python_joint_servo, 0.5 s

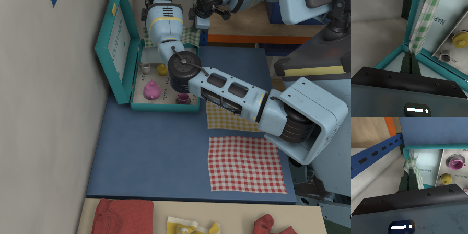R joints 139 -7 -94 59 -104 90 14, 655 48 153, 44 -16 -88, -67 60 -44, 2. L joints 129 22 -76 57 75 -75 -95, 773 179 154, 49 -14 -86, -65 60 -46, 2. Torso joints 258. Base. Camera -137 907 948, 48 -46 -75, -69 -72 0
right.servo_j([2.429, -0.114, -1.637, 1.025, -1.815, 1.568, 0.242])
right.gripper.move(0.002)
left.servo_j([2.244, 0.389, -1.334, 0.992, 1.301, -1.302, -1.659])
left.gripper.move(0.002)
torso.move(0.258)
base.move(0.000, 0.000, 0.000)

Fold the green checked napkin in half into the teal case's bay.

right.servo_j([2.392, -0.163, -1.688, 0.932, -1.975, 1.541, 0.249])
right.gripper.move(0.000)
left.servo_j([2.204, 0.318, -1.322, 0.841, 1.309, -1.075, -1.770])
left.gripper.move(0.001)
torso.move(0.257)
